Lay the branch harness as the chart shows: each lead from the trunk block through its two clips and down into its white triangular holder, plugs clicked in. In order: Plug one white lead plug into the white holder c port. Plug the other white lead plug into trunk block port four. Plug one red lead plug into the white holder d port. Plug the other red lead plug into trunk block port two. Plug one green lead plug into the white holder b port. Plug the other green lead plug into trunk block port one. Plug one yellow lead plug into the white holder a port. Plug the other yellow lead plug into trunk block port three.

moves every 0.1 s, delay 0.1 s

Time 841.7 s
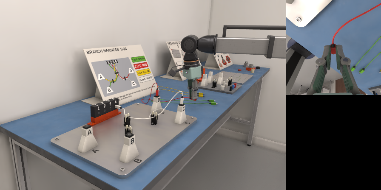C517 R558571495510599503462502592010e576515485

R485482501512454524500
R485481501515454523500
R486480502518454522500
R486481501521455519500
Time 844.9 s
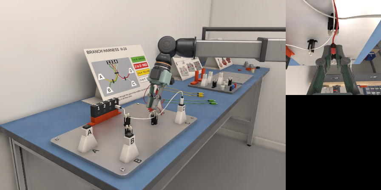C517 R511570451476590464583500444010e549518467

R502522504
R502517503
R501510501
R498504496500501500500
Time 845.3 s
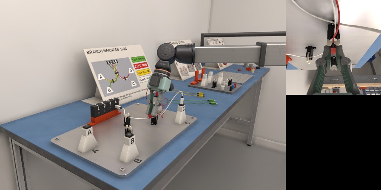C517 R511577452476590464583500445010e549524467

R495501492
R492500488500502500500
R491499487
R493499490
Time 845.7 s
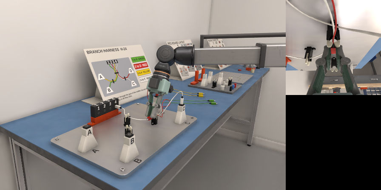C517 R510578450476590464583500444010e548525465

R496499494500501500500
R498500498
hold
hold
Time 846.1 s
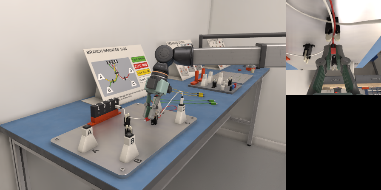C517 R508577448475590464582500443010e547524463

R498499500500505500500
R497497499501512500500
R493494496501523499500
R490491494501534499500
R487489493501543499500
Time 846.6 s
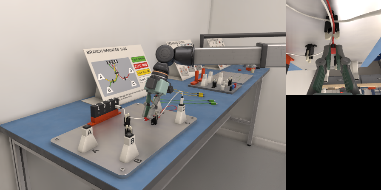C517 R507577447472590467576500435010e548524461

R484487493501549500500
R481488496501551500500
R478490498500552500500
R475492501500553501500
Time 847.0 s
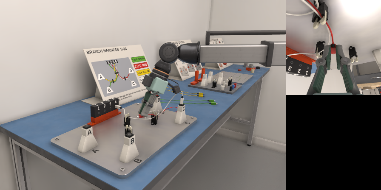C517 R502573445461591488530500405010e549520448

R473493504500552501500
R468495509501550502500
R463497515501545502500
R462499518501538502500
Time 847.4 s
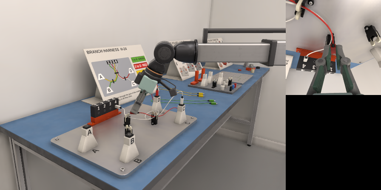C517 R493571447459591511475500403010e540518439

R465500519500530501500
R478505512500520501500
R490511505
R500517500
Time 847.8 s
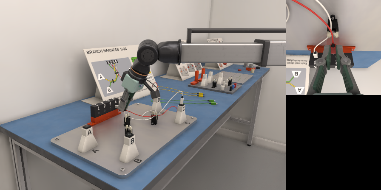C517 R483571452464590523446500416010e529520438

R503520498
R503516498
R501510500
R497504503
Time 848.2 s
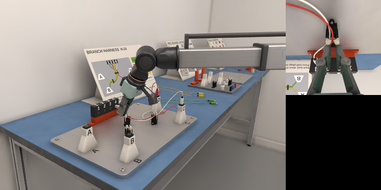C517 R484577452464590524444500417010e529524437

R493501507500501500500
R490500510500502500500
R488499510
R491499508
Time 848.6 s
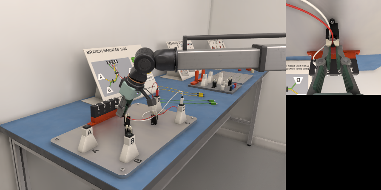C517 R482577454464590525444500417010e527525439

R494499504500501500500
hold
hold
hold
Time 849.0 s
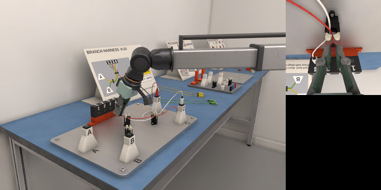C517 R480577455464590525443500418010e525524440

R494499499
R488497499
R483495498499500499500
R481494499
R483495502
